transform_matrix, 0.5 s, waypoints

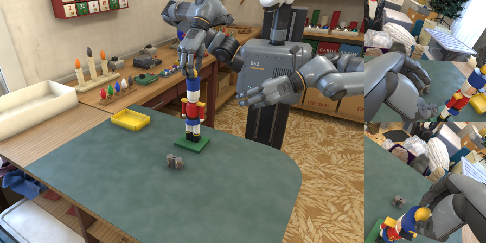R 482 -205 295, -1 2 -100, 98 -19 -1, 22, tips 16 28 123, 25 67 125, 6 67 125, -13 41 58. L 493 -21 245, -20 -82 -53, -97 24 -1, 36, tips 17 -20 123, 26 -73 125, 6 -73 124, -13 -41 66. Camera 1258 128 604, -77 -38 -51, -43 90 -1
right matrix: 0.192 0.981 -0.006 0.482 0.981 -0.192 0.017 -0.205 0.015 -0.009 -1.000 0.295; gripper: 0.022; thumb: 0.016 0.028 0.123; index: 0.025 0.067 0.125; middle: 0.006 0.067 0.125; ring: -0.013 0.041 0.058
left matrix: -0.134 -0.970 -0.201 0.493 -0.516 0.241 -0.822 -0.021 0.846 -0.007 -0.533 0.245; gripper: 0.036; thumb: 0.017 -0.020 0.123; index: 0.026 -0.073 0.125; middle: 0.006 -0.073 0.124; ring: -0.013 -0.041 0.066

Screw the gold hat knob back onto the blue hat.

right matrix: 0.965 0.264 0.003 0.483 0.264 -0.964 0.008 -0.205 0.005 -0.007 -1.000 0.295; gripper: 0.008; thumb: 0.018 0.041 0.120; index: 0.025 0.061 0.123; middle: 0.006 0.059 0.122; ring: -0.013 0.041 0.057
left matrix: -0.135 -0.971 -0.200 0.493 -0.515 0.241 -0.822 -0.020 0.846 -0.008 -0.533 0.245
